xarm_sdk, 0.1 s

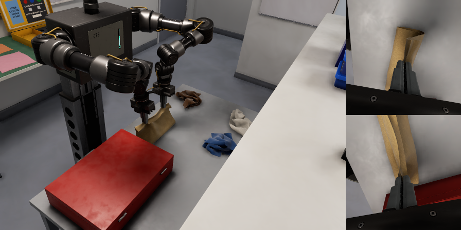R 378 -32 133, 9 8 -99, 100 -2 9, 2. L 373 130 133, 9 -8 -99, 100 -1 9, 2. Base. Camera 1002 -835 941, -40 69 -60, 83 55 7
right.set_servo_cartesian([378.0, -32.3, 133.0, 175.0, -4.7, 89.3])
right.set_gripper_position(17)
left.set_servo_cartesian([373.5, 130.0, 132.8, 175.0, 4.7, 89.2])
left.set_gripper_position(15)
base.move(0.0, 0.0, 0.0)

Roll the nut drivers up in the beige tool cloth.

right.set_servo_cartesian([350.1, -32.5, 117.9, 175.0, -5.7, 89.3])
right.set_gripper_position(0)
left.set_servo_cartesian([345.7, 130.2, 117.6, 175.3, 5.2, 89.2])
left.set_gripper_position(3)
